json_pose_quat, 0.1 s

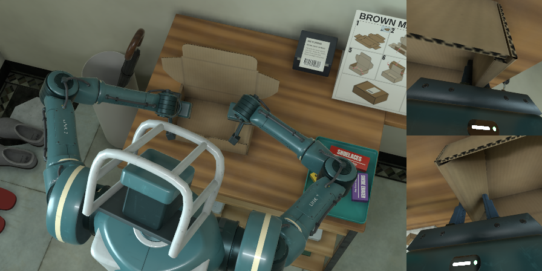R 527 -82 55, 33 3 -94, -2 100 2, 37. L 526 144 19, 44 2 -90, -3 100 1, 9. Base. Camera -292 -230 1613, 42 15 -89, 28 -96 -3
{"right": {"position": [0.527, -0.082, 0.055], "rotation": [0.169, -0.007, 0.986, 0.013], "gripper": 0.037}, "left": {"position": [0.526, 0.144, 0.019], "rotation": [0.229, -0.015, 0.973, 0.008], "gripper": 0.009}, "base": [0.000, 0.000, 0.000]}

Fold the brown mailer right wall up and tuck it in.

{"right": {"position": [0.535, -0.081, 0.036], "rotation": [0.219, -0.006, 0.975, -0.024], "gripper": 0.030}, "left": {"position": [0.527, 0.140, 0.018], "rotation": [0.238, -0.008, 0.971, 0.002], "gripper": 0.000}}
